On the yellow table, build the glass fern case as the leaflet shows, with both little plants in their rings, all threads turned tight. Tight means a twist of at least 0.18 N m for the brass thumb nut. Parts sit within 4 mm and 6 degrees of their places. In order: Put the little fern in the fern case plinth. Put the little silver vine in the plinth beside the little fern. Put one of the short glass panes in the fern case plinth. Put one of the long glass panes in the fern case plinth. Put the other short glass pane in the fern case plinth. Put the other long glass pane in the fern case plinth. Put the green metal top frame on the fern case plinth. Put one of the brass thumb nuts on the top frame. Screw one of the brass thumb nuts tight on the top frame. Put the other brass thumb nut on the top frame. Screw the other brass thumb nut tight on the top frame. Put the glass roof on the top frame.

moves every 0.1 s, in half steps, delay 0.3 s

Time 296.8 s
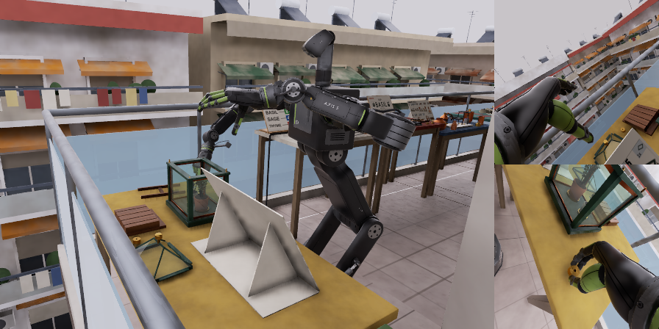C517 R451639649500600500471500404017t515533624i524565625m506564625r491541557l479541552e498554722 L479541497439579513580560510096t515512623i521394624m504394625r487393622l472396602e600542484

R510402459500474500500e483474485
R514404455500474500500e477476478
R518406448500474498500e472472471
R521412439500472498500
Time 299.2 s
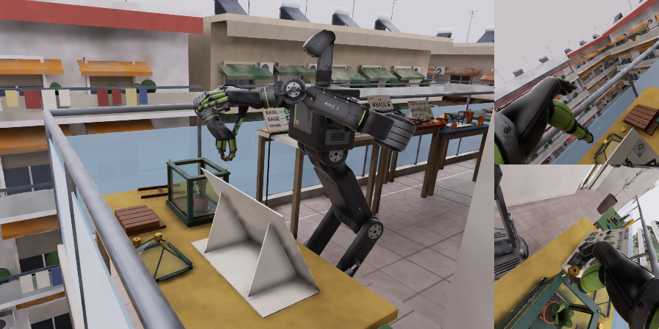C517 R480588568500600500573499432017t515533624i524565625m506564625r490543556l478541551e475540655 L480541497439579513580560510096t515512623i521394624m504394625r487393622l472396602e600542484

R502536502500500502500
R503526504
R503518504
R501514504t503514496i498490497
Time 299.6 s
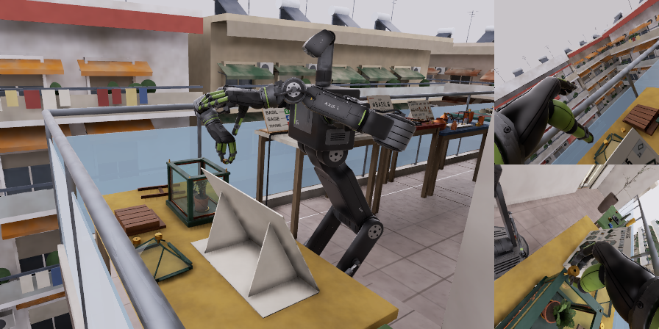C517 R480592568500600500573500432017t515533624i524565625m506564625r490543556l478541551e475542655 L480541497439579513580560510096t515512623i521394624m504394625r487393622l472396602e600542484

hold
hold
hold
hold
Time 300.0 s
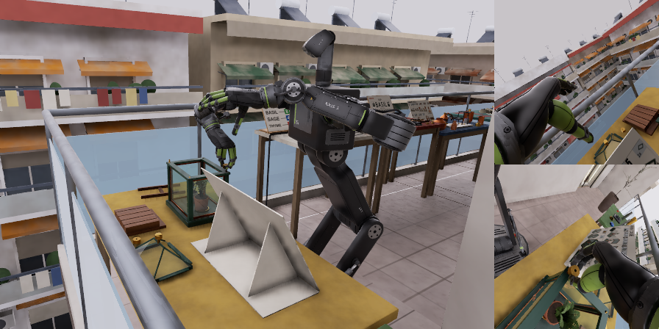C517 R480596567499600500573501432017t515533624i524565625m506564625r490543556l478541551e475544655 L480541497439579513580560510096t515512623i521394624m504394625r487393622l472396602e600542484

R501498504
R502490502
R503492504
R505494507t501516495
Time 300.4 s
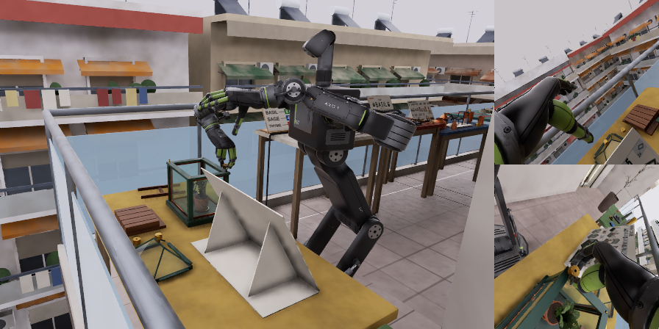C517 R480596567499600500573500432017t515532624i524565625m506564625r490543556l478541551e475544655 L480541497439579513580560510096t515512623i521394624m504394625r487393622l472396602e600542484

hold
hold
R501500504
R501504504
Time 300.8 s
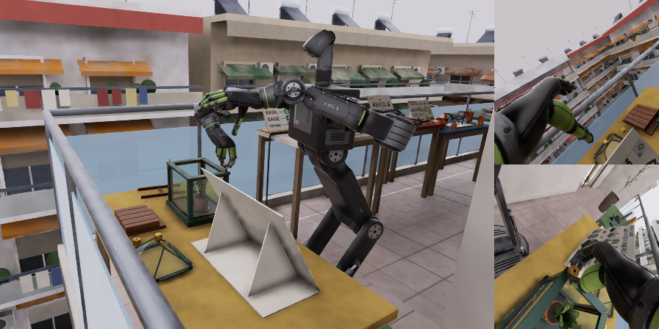C517 R480595568499600500573501432017t516532624i524565625m506563624r490543556l478541551e475544655 L479541497440579513580560510096t515512623i521394624m504394625r487393622l472396602e600542484

R500508502
R500506502e501500494
R502502502e501498494
Re500498498
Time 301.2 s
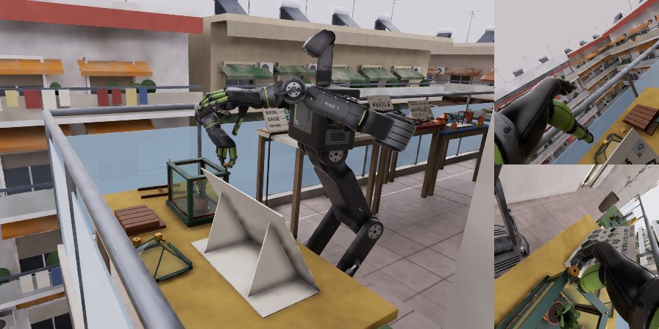C517 R480595568499600500573501432017t515532624i524565625m506563625r490543556l478541551e475544655 L480541497439579513580560510096t515512623i521394624m504394625r487393622l472396602e600542484

R503500504 Le496508499
hold
hold
hold
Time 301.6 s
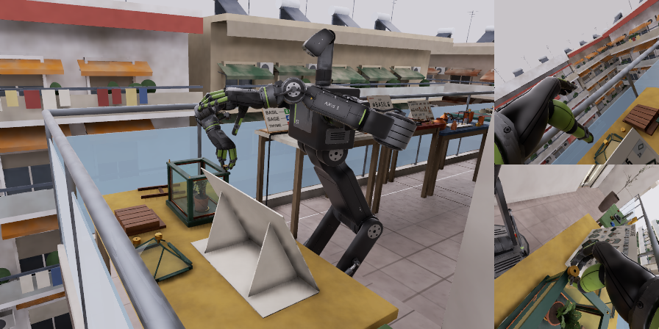C517 R480597568499600500573501432017t515532624i524565625m506563625r490543556l478541551e475544655 L480541497439579513580560510096t515512623i521394624m504394625r487393622l472396602e600543484

hold
R500504502
R500510502
R503506504
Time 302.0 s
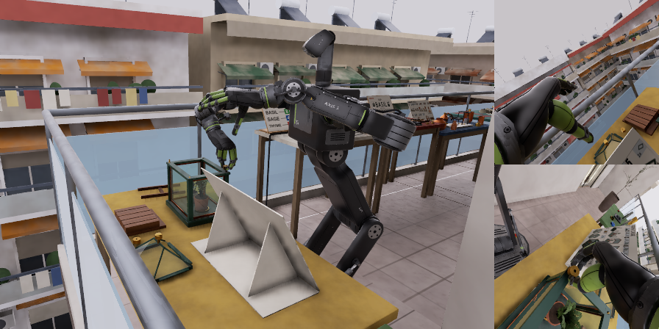C517 R481597568499600500573501432017t515532624i524565625m506563625r490543556l478541551e475543655 L480541497439579513580560510096t515512623i521394624m504394625r487393622l472396602e600542484

hold
hold
R501502504500542500500
R500502502500582500500e494462554
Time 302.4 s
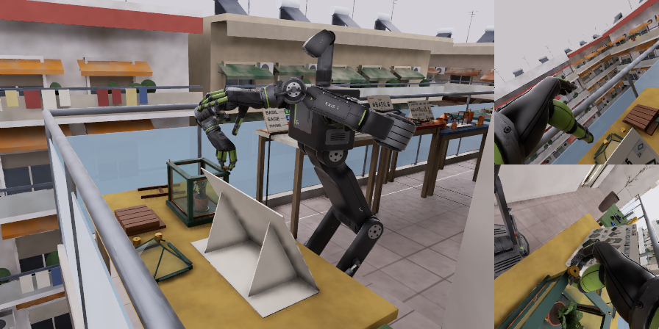C517 R480598568499600500573501432017t515532624i524565625m506563624r490543556l478541551e475544655 L480541497439579513580560510096t515512623i521394624m504394625r487393622l472396602e600542484

R501502504498586500500
R498502502498572500500
R498504502500566500500e506436509
R498502502498550500500
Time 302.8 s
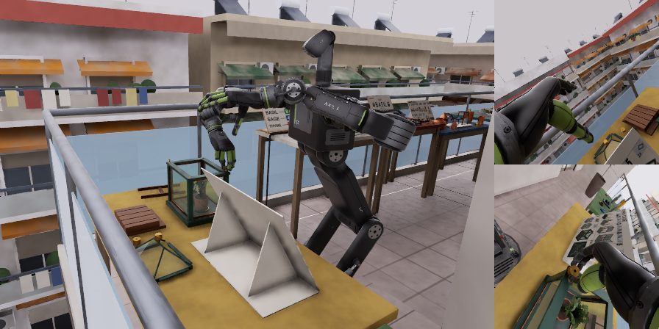C517 R481598568499600500550501413017t515532624i524564625m506563624r490543556l478541551e475540661 L480541497439579513580560510096t515512623i521394624m504394625r487393622l472396602e600542484

R498502502498524500500
hold
hold
hold
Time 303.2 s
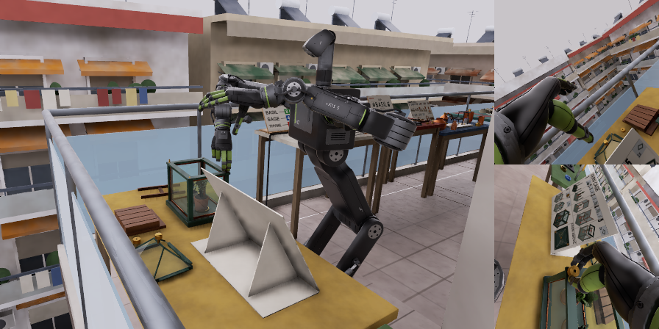C517 R481598568499600500506500400017t515532624i524564625m506563624r490543556l478541551e475528665 L480541497439578513580560510096t515512623i521394624m504394625r487393622l472396602e600542484

Rt501508498i499496499m500498499
Rt499500500i500499500m500499500
Rt500498500i500502500m500502500
Rt500496500i500504500m500504500
R500502502t500490499i500510500m500510500r500499502l500499502
Rt500489500i499510500m500509501r500500504l500499504
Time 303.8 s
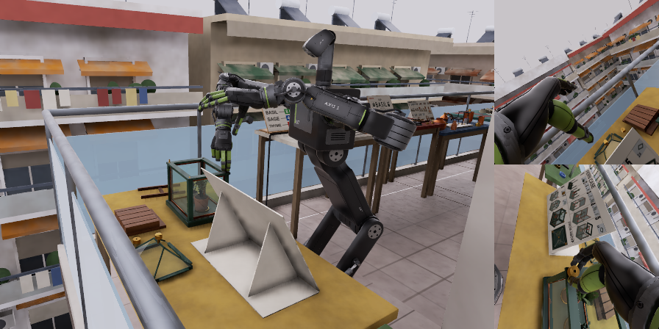C517 R481598568499600499503499400019t515530625i524565625m506563624r490543556l478541551e476527665 L480541497439579513580560510096t515512623i521394624m504394625r487393622l472396602e600542484

Rt500493500i500505500m500506501r500499504l500499503
R503496504t500498500r500498506l501499505
R502496498t500501500i500498500r500498505
R502496487r500499504l501499504
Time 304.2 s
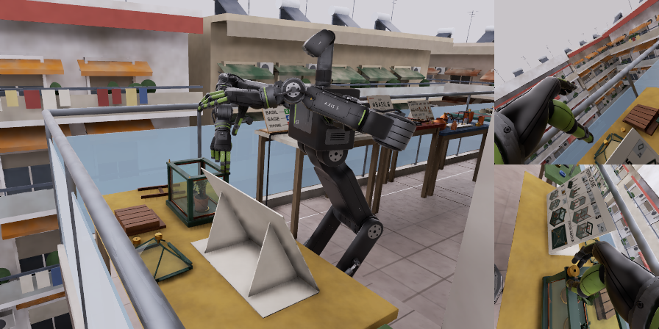C517 R480598568499600500503500400038t515520624i524575625m506572625r490542559l478540554e476528665 L479541497440579513580560510096t515512623i521394624m504394625r487393622l472396602e600542484

R513498481500498500500r500500502l500500502
R527498481500494500500r500500502
R530498478500490500500l500500501
R523496469500488500500t501505500e503506465
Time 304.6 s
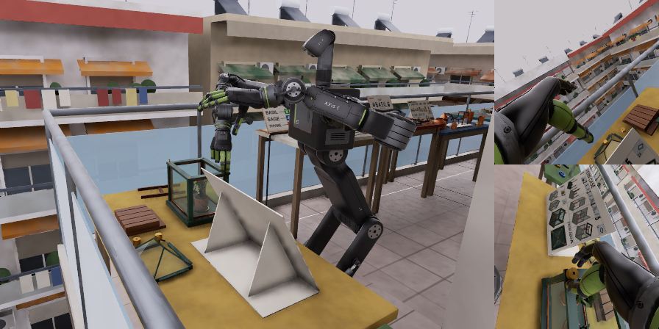C517 R480598566499600500503500400038t515520624i524574625m506573625r490540564l479539558e476528663 L480541497439579513580560510096t515512623i521394624m504394625r487393622l472396602e600542484

R505496464498488500500t501508499e503510465
R486496468498488500500t499511499e501524471
R470496481498488500500t496510499
R460496502498486500500t492507499
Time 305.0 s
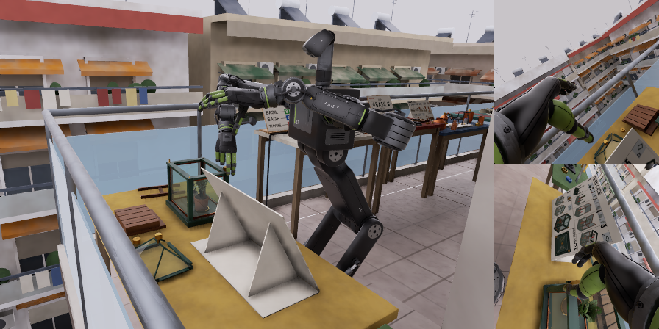C517 R486598561499600500510501401045t518513625i524573625m506573625r490540566l479539560e476528657 L480541498439579513580560510096t515512623i521394624m504394625r487393622l472396602e600542484

R468500523500486500500t495501500
R485498536500488500500t498497500
R505496538498488500500t500496500
R521498535498488500500t501496500
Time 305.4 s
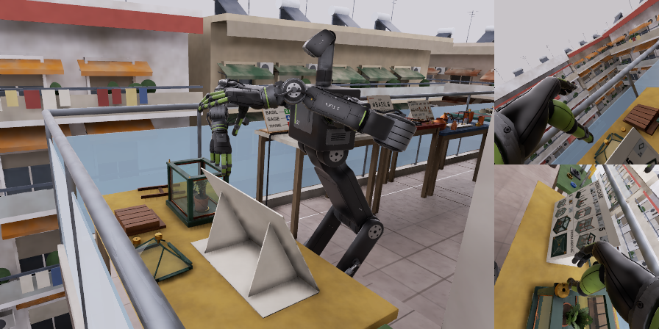C517 R479598557499600500519500402033t515526624i524573625m506573625r490540566l479539560e476534654 L480541497440579513580560510096t515512623i521394624m504394625r487393622l472396602e600542484

R533498522500488500500t502496501
R540498506502488500500t504498501e501492496
R539498490502488500500t505500501
R532498475500488500500t506504500
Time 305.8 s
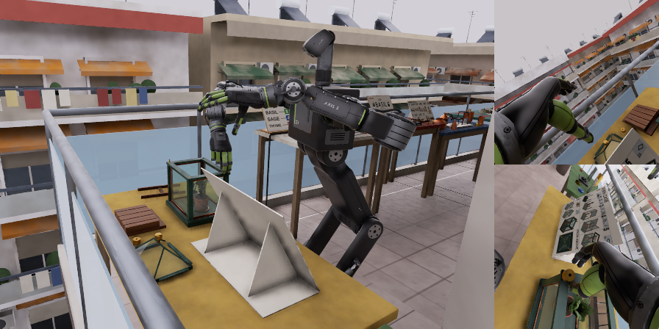C517 R480598565499600499528499404038t512521624i524573625m506573625r490540566l479539560e475536661 L480541497439579513580560510096t515512623i521394624m504394625r487393622l472396602e600542484

R516498466500490500500t504508499
R495498466500490500500t501510499
R479496476498488500500t497510499
R466496490498488500500t493507499
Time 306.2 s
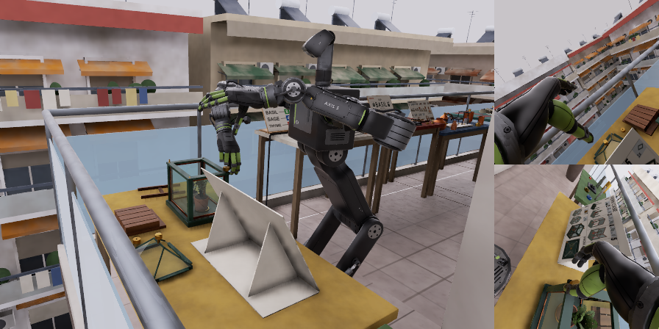C517 R487598562499600500537501407046t519513625i524573625m506573625r490540566l479539560e475536658 L480541497439579513580560510096t515512623i521394624m504394625r487393622l472396602e600542484

R463500509500488500500t491502500
R471500528500488500500t491497500
R487500539500488500500t494494501
R508498541500488500500t498493501
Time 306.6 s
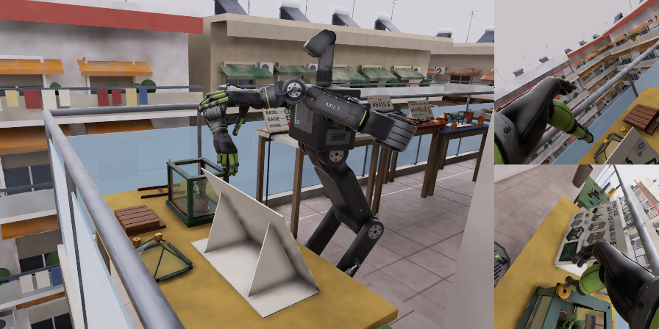C517 R484598557499600500544500410032t521527623i524573625m506573625r490540566l479539560e476539652 L480541497439579513580560510096t515512623i521394624m504394625r487393622l472396602e600542484

R527498532500488500500t500494501e496498519
R538498517500488500500e500496508
R538498499500488500500t504499500e502496491
R535498483500488500500t506503500
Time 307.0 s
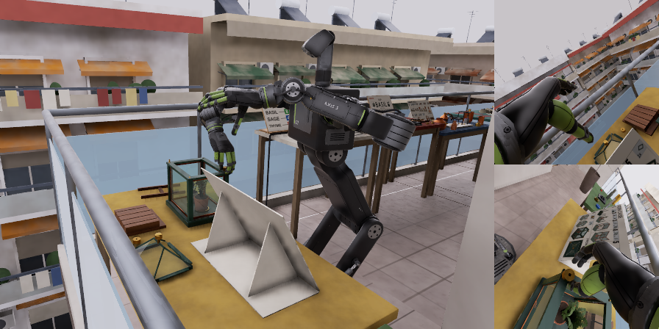C517 R481598565499600500553501415037t510522624i524573625m506573625r490540566l479539560e475542657 L479541497439579513580560510096t515512623i521394624m504394625r487393622l472396602e600542484

R525498471500488500500t506507500
R507498464500488500500t503512499
R488496468498488500500t498514499
R470496479498488500500t493511499
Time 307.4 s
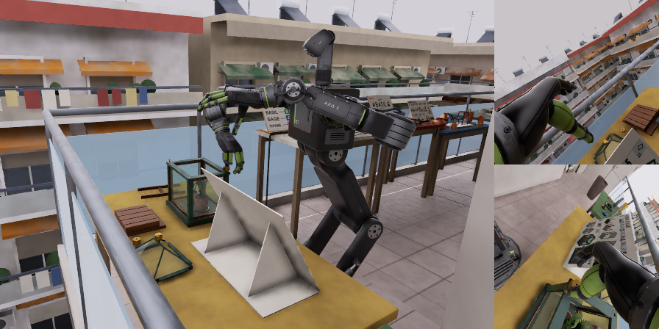C517 R488598564499600500560501420048t516510625i524573625m506573625r490540566l479539560e475541657 L480541498439579513580560510096t515512623i521394624m504394625r487393622l472396602e600542484

R461498497498488500500t490505500
R465500519500488500500t491499500
R480498534500488500500t494497500
R496498544500488500500t497494501
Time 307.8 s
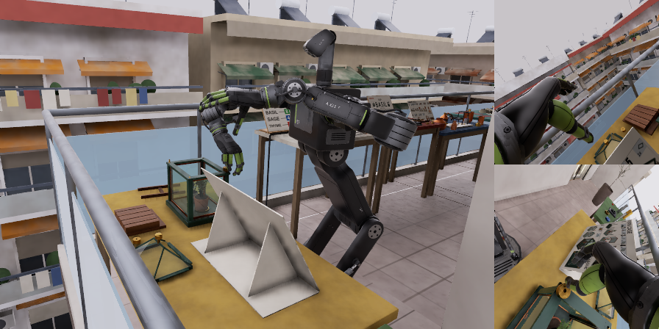C517 R486598558499600500567501426031t519527623i524573625m506573625r490540566l479539560e477543649 L480541497439579513580560510096t515512623i521394624m504394625r487393622l472396602e600542484

R517498537500492500500t500494501e495494527
R533498524t504494501
R540498506t507497501
R538498488500500500500t508502500
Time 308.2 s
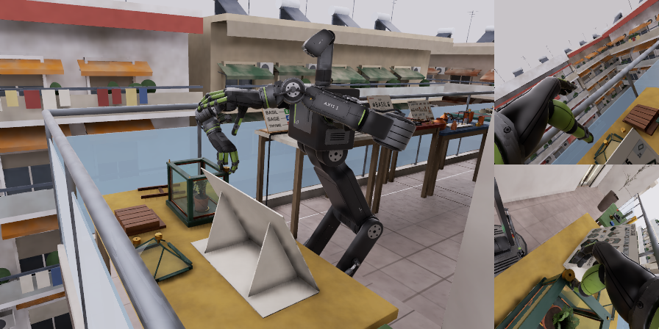C517 R482598565499600500573500432034t508524623i524573625m506573625r490540566l479539560e476545652 L479541497440579513580560510096t515512623i521394624m504394625r487393622l472396602e600542484

R529498472t507507500
R513498461t503510499
R491496463t498512499
R472496473t493511499
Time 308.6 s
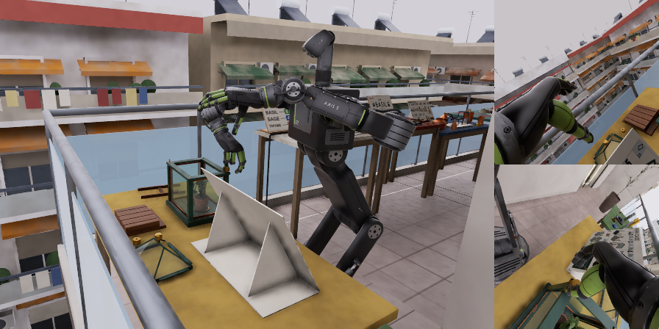C517 R488598566499600500574501432047t514512625i524573625m506573625r490540566l479539560e475543654 L480541498439579513580560510096t515512623i521394624m504394625r487393622l472396602e600542484

R459498490t491505500
R460500512t490498500
R474500532t492494501e494494524
R492500542t495491501 Le502500500
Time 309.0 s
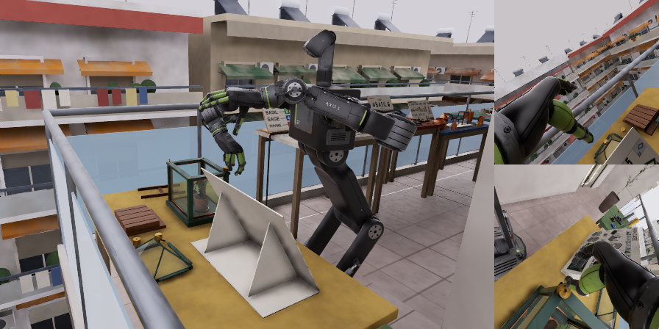C517 R487598559499600500574501432030t521528623i524573625m506573625r490540566l479539560e477544647 L480541497439578513580560510096t515512623i521394624m504394625r487393622l472396602e600542484

R505498536t499490501
R507494517t503493501
R505500505t504496501
R502498500t504500500
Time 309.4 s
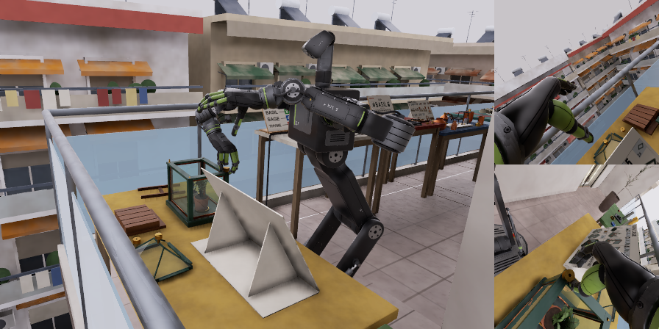C517 R482598565499600500574501432035t509523624i524573625m506573625r490540566l479539560e476544651 L479541497440579513580560510096t515512623i521394624m504394625r487393622l472396602e599543484

hold
R509498506t502502500
R525498511t502503500
R536498505
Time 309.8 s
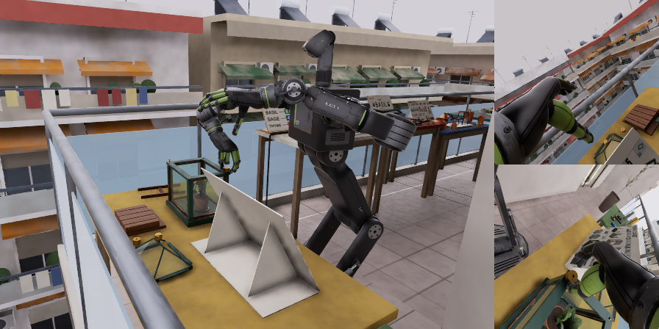C517 R483598566499600500574501432040t513518624i524573625m506573625r490540566l479539560e476543653 L480541497439579513580560510096t515512623i521394624m504394625r487393622l472396602e600542484

R539498490t503506500
R530498474
R511496461t500509499
R489496463t497509499
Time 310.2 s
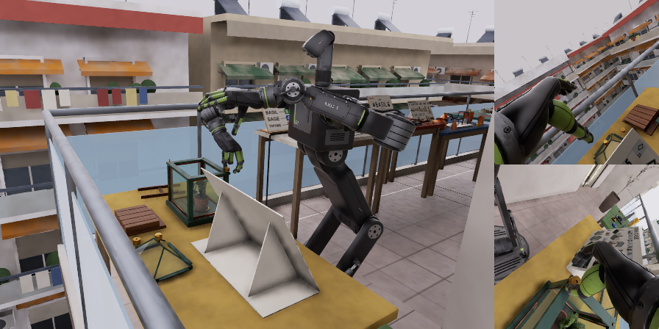C517 R487598567499600500573501432043t515515625i524573625m506573625r490540566l479539560e475543655 L479541498440579513580560510096t515512623i521394624m504394625r487393622l472396602e600542484

R469498476t493505499
R463500497t494500500
R467498517t496497500
R480496532t498495500
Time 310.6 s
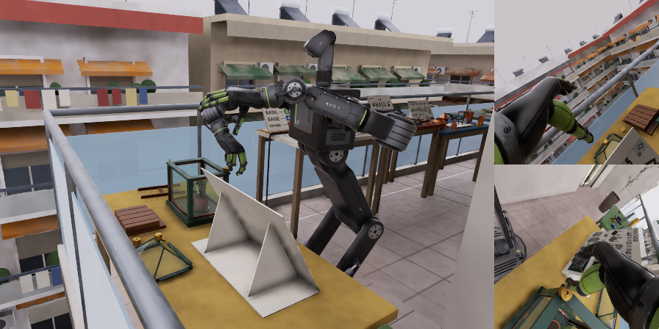C517 R488598559499600500573501432033t518525624i524573625m506573625r490540566l479539560e477543648 L480541497439578513580560510096t515512623i521394624m504394625r487393622l472396602e600542484

R497496539t501495500
R517498535t503495501
R531498524
R538498507t505501501e499492504
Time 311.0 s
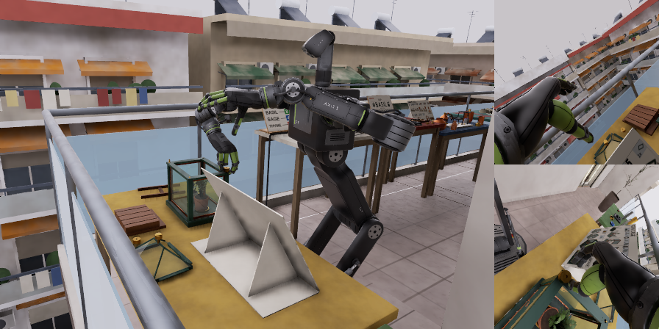C517 R482598562499600500573501432034t512525624i524573625m506573625r490540566l479539560e476545649 L479541497440579513580560510096t515512623i521394624m504394625r487393622l472396602e600542484

R537498489e502492487
R527498472t503506500e506498470 Le498500500
R511498463t500509499e508502458
R489496463t497510499
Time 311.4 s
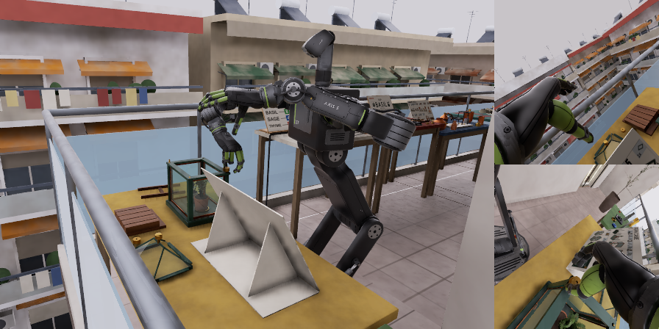C517 R486598567499600500573501432043t514515625i524573625m506573625r490540566l479539560e475544655 L480541497439579513580560510096t515512623i521394624m504394625r487393622l472396602e600542484

R469500476t492507499
R460498494t491501500
R462498516t493497500
R476498531t496495500
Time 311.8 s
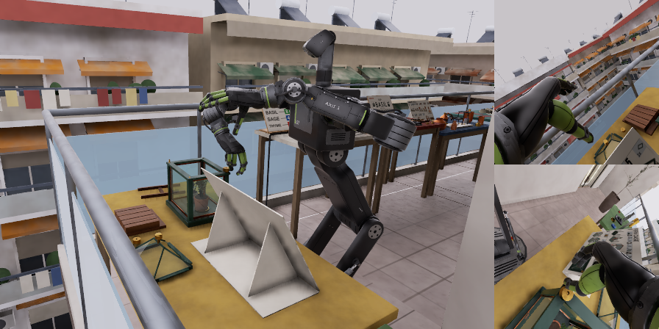C517 R488598560499600500573501432033t521525624i524573625m506573625r490540566l479539560e477544648 L480541497439579513580560510096t515512623i521394624m504394625r487393622l472396602e600542484

R495498540t500494500
R517498535t501495500
R532498526t504496501e496494523
R538498507t504499501e499492504 Le498500500
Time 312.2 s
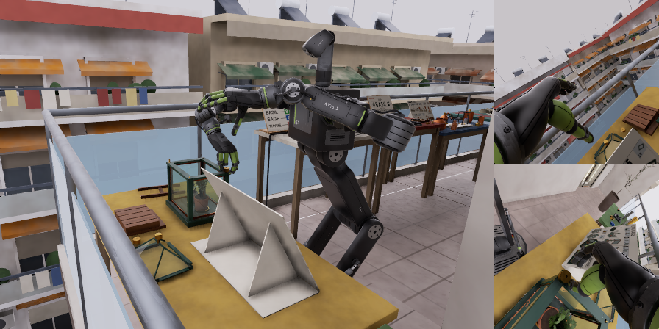C517 R482598562499600500573501432034t512525624i524573625m506573625r490540566l479539560e476545649 L479541497440579513580560510096t515512623i521394624m504394625r487393622l472396602e599543484

R538498486t505503501e502492487
R529500472t504506500 Le494508499
R511496461t502510499
R489496463t498511499
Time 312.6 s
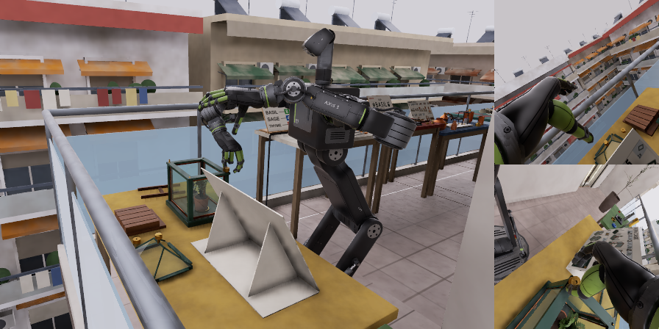C517 R487598567499600500573501432045t514513625i524573625m506573625r490540566l479539560e475543655 L480541498440579513580560510096t515512623i521394624m504394625r487393622l472396602e600541484

R468498474t492509499
R460498494t491502500
R462500516t493498500
R476498531t496496500
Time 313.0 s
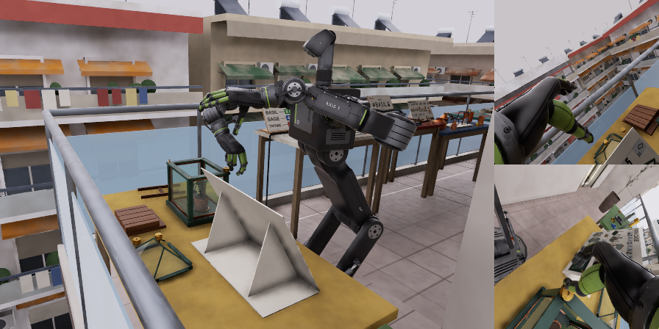C517 R489598561499600500573501432036t523522624i524573625m506573625r490540566l479539560e477543648 L480541497439578513580560510096t515512623i521394624m504394625r487393622l472396602e600542484

R496496542t498495500
R517496537t500496501
R533498524t503496501
R540498506t504499501
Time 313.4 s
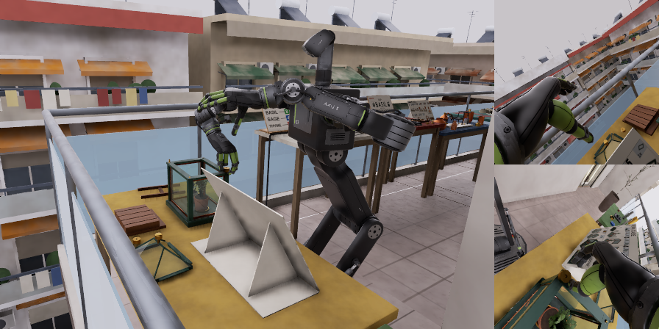C517 R481598563499600500573501432034t512524624i524573625m506573625r490540566l479539560e476544649 L479541497440579513580560510096t515512623i521394624m504394625r487393622l472396602e600542484

R538498486t505503500
R527498472t504507500
R511498461t502511499
R492496461t498514499
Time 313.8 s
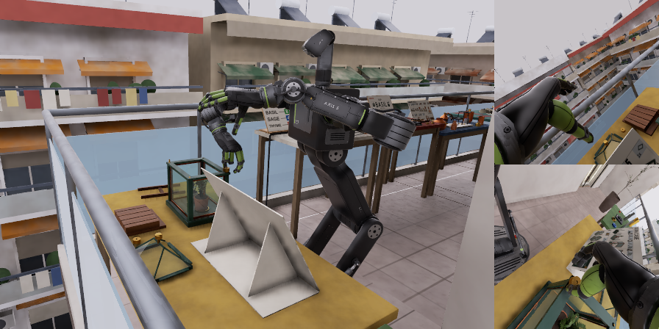C517 R487598567498600500573501432046t513513625i524573625m506573625r490540566l479539560e475544655 L480541497439579513580560510096t515512623i521394624m504394625r487393622l472396602e600542484

R477496468t493519498e509502462
R468496482t489522498e504498479 Le498502498
R463496499t485521498
R472496516t483516498
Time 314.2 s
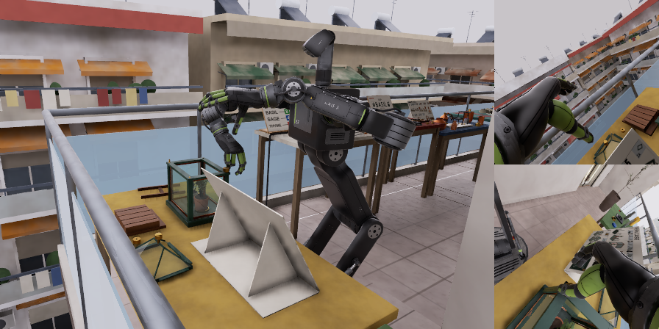C517 R488598562499600501573502432051t530507625i524573625m506573625r490540566l479539560e477545649 L480541498439579513580560510096t515512623i521394624m504394625r487393622l472396602e600542484

R485494527t480511498
R503494528t479506499
R520494520t479501499
R532494506t482498499
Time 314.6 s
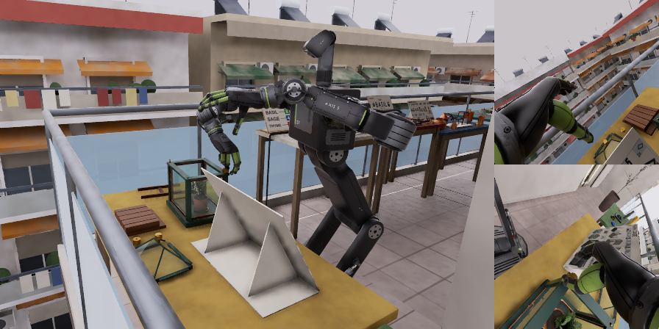C517 R483599564499600501573501432030t528528623i524573625m506573625r490540566l479539560e476545649 L480541497439579513580560510096t515512623i521394624m504394625r487393622l472396602e600542484

R536496487t487497499
R527494470t492498499e506496466
R510494459t495502499e508494460
R492496457t496507498
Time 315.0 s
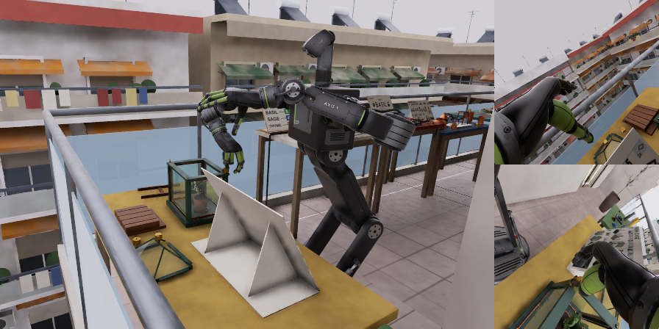C517 R487598567499600500573501432033t508525623i524573625m506573625r490540566l479539560e475545655 L479541497440579513580560510096t515512623i521394624m504394625r487393622l472396602e600542484

R473496465t493512498
R463496479t488516497
R459498500t485515497
R471498518t483510497
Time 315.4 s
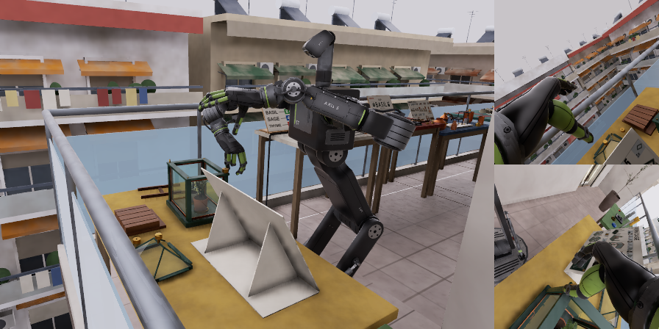C517 R488598562499600501573501431046t519512625i524573625m506573625r490540566l479539560e476544649 L480541498439579513580560510096t515512623i521394624m504394625r487393622l472396602e600543484

R484496532t481505498
R488496533t481499499
R485498525t487495499e496492521
R491500516t502493501e499498504
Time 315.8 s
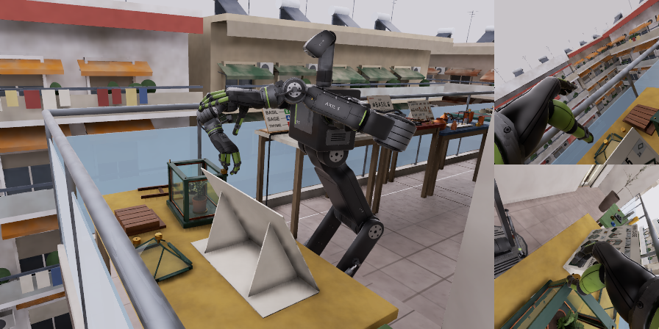C517 R483598563499600501573501432028t517530623i524573625m506573625r490540566l479539560e476545649 L480541497439578513580560510096t515512623i521394624m504394625r487393622l472396602e599543484

R497496507t511492502 Le502496500
R501496504t512494502e500496500
Le496508499
hold
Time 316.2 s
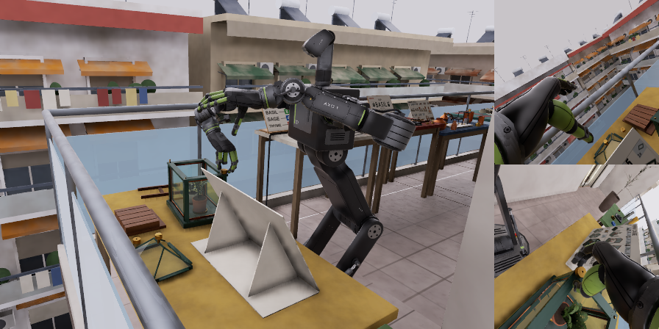C517 R481598567499600500574501432033t504525622i524573625m506574625r490540566l479539560e475545654 L479540497439578513580560510096t515512623i521394624m504394625r487393622l472396602e600542484

Rt501499501
hold
hold
R500482502
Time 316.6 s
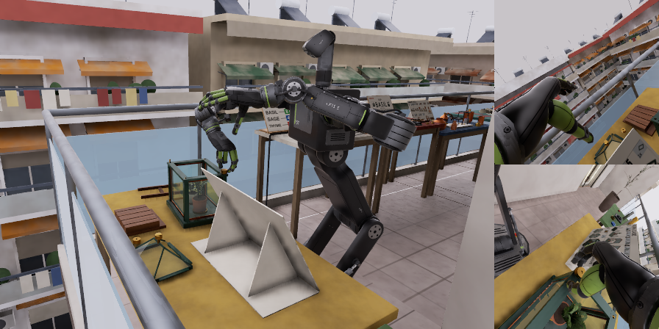C517 R481598568499600500574501432038t514521624i524573625m506574625r490540566l479539560e475543655 L480541497439578513580560510096t515512623i521394624m504394625r487393622l472396602e600542484

R500466500m500499500
R498468488
R493480477
R493500477
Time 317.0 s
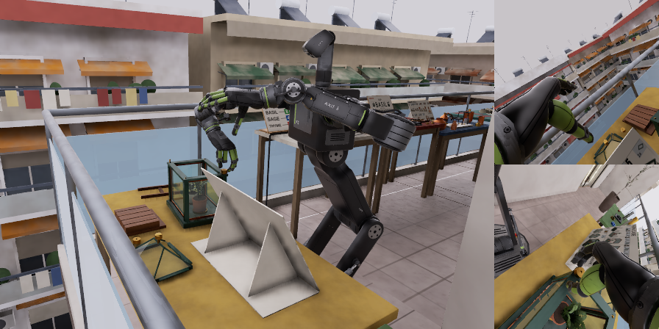C517 R480596568499600500574501432039t514520625i524573625m506574625r490540566l479539560e475543655 L480541497439579513580560510096t515512623i521394624m504394625r487393622l472396602e600542484

R497514484
R499524496
R500522502
R501512504
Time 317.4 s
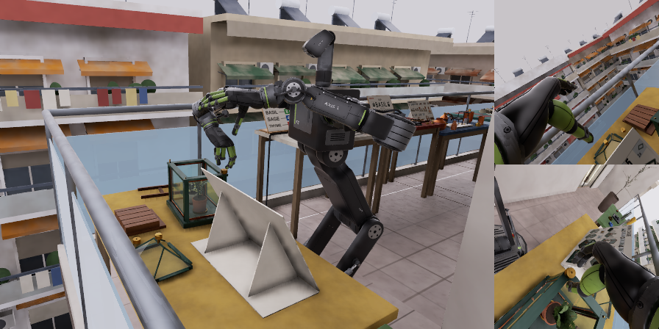C517 R479594563499600500573501432038t514520625i524573625m506573625r490540566l479539560e476542650 L480541497439579513580560510096t515512623i521394624m504394625r487393622l472396602e600542484

hold
hold
hold
Rt501506500i500496500m500495500
